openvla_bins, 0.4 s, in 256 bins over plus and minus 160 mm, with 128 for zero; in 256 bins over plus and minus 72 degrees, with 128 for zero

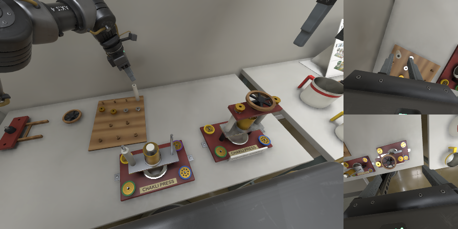R 339 -174 305, 0 63 78, 97 -19 15, 110. L -182 -177 619, 24 53 81, 39 71 -58, 38. Base. Camera 538, 0 -63 -78

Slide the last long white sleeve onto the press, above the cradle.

128 128 128 128 128 128 255 127 130 135 128 128 128 88 128 128 128
